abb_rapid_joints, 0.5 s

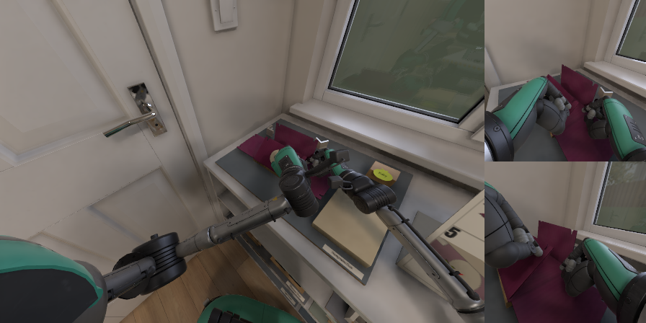R joints 30 33 -34 102 25 -22 44, 613 -62 31, 40 60 -69, 86 2 51, 0, tips 21 44 80, 17 48 125, 6 44 74, -10 40 66, -22 39 60. L joints 36 10 -52 111 -31 -84 105, 560 -22 81, 61 -36 -70, -68 -69 -24, 0, tips 21 -44 80, 17 -48 124, 6 -44 75, -10 -40 66, -22 -39 60. Torso joints 173. Base. Camera 176 26 457, 65 24 -72, 28 -96 -6
T_ROB_R: MoveAbsJ [29.7,32.7,-33.7,101.6,24.8,-21.8,43.6], vmax, fine, tool0;
T_ROB_R: g_MoveTo 0.0;
T_ROB_R: Set_thumb [21.3,43.8,80.3];
T_ROB_R: Set_index [17.1,48.2,124.6];
T_ROB_R: Set_middle [6.0,43.6,74.5];
T_ROB_R: Set_ring [-9.9,40.1,66.5];
T_ROB_R: Set_little [-22.0,38.8,59.5];
T_ROB_L: MoveAbsJ [36.1,9.8,-52.4,110.8,-31.5,-84.0,105.4], vmax, fine, tool0;
T_ROB_L: g_MoveTo 0.0;
T_ROB_L: Set_thumb [21.4,-44.2,80.1];
T_ROB_L: Set_index [17.2,-47.8,124.5];
T_ROB_L: Set_middle [6.2,-43.8,74.7];
T_ROB_L: Set_ring [-9.9,-40.2,66.4];
T_ROB_L: Set_little [-21.9,-39.0,59.6];
Set_torso [173.5];
Set_base [0.0,0.0,0.0];

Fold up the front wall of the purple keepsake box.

T_ROB_R: MoveAbsJ [29.8,32.6,-34.2,100.9,24.9,-21.9,43.4], vmax, fine, tool0;
T_ROB_R: Set_thumb [21.3,43.7,79.9];
T_ROB_R: Set_index [17.0,45.8,123.8];
T_ROB_R: Set_middle [6.4,43.8,74.2];
T_ROB_R: Set_ring [-10.2,40.5,66.3];
T_ROB_R: Set_little [-22.0,38.8,59.4];
T_ROB_L: MoveAbsJ [33.1,13.7,-51.8,125.0,-31.2,-92.1,100.5], vmax, fine, tool0;
T_ROB_L: Set_thumb [21.4,-44.3,80.1];
T_ROB_L: Set_index [16.3,-48.8,125.2];
T_ROB_L: Set_ring [-9.9,-40.2,66.3];
T_ROB_L: Set_little [-21.9,-39.1,59.6];
Set_base [-0.1,0.0,0.0];
